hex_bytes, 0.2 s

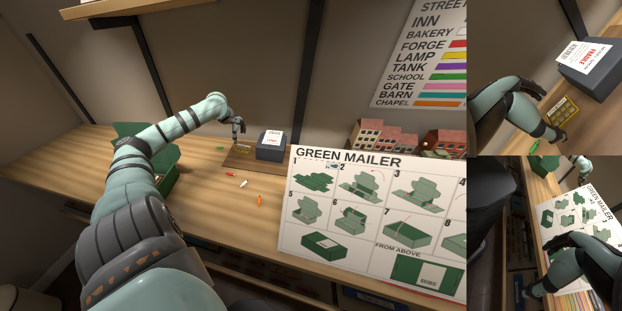R 345 374 -73, 0 100 0, -48 0 88, 70, tips 13 -2 105, 18 81 105, 3 81 105. L -15 401 605, 6 100 -4, -47 -1 -88, 66, tips 13 0 105, 18 -79 105, 3 -79 105. Base. Head 52 35. Camera 1371, -7 64 76, 99 11 0

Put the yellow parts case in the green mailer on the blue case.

7FF8057FD8008008002098008008008008008008008008007746757FA7F48157B22E0800800800800800800800800800800800800800800
